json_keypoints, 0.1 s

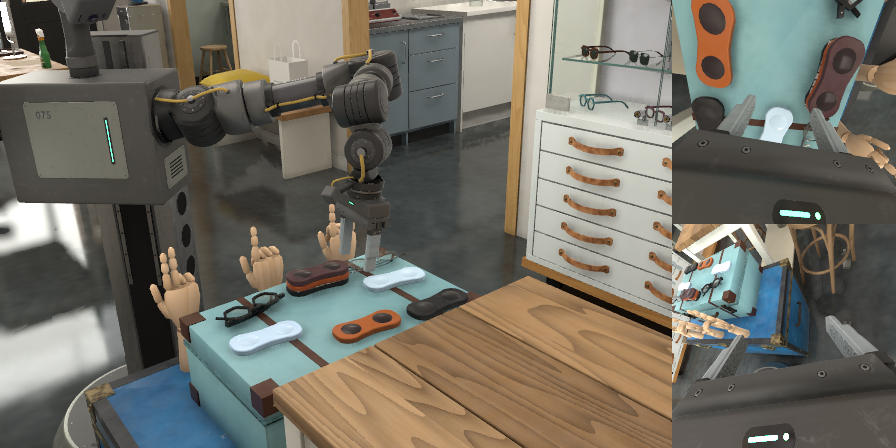R 497 -69 311, 25 74 -62, 83 -49 -25, 110. L 285 619 253, 7 -12 -99, -77 -64 2, 76. Camera 1413 793 789, -91 -17 -38, -16 99 -5
{"right": {"points": [466.6, -158.3, 385.2, 442.6, -37.1, 327.2, 551.1, -100.9, 294.7]}, "left": {"points": [275.5, 634.0, 371.7, 247.7, 588.7, 253.9, 321.3, 650.2, 251.9]}}

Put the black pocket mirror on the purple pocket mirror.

{"right": {"points": [466.3, -158.6, 385.3, 442.2, -37.4, 327.4, 550.7, -101.2, 294.8]}, "left": {"points": [292.4, 650.2, 371.8, 256.7, 615.9, 252.4, 329.1, 678.9, 251.3]}}
